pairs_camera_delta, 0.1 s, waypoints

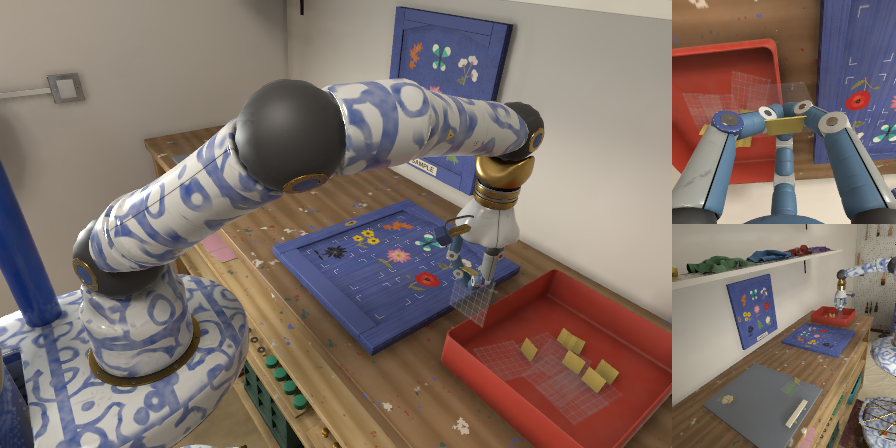R 220 90 701, -3 84 55, 0 -55 84, 0, tips 0 -7 145, 6 1 146, -7 4 145. Base. Camera 593, 3 -85 -53

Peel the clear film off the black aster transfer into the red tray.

position x=+39 y=+22 z=-29 rotation rx=-0.4 ry=-0.6 rz=-0.2 grip=+19 thumb thumb_x=+0 thumb_y=+17 thumb_z=-11 index index_x=-26 index_y=-12 index_z=-20 middle middle_x=+24 middle_y=-15 middle_z=-19 | base forward=+0 left=-1 turn_left=+0.0
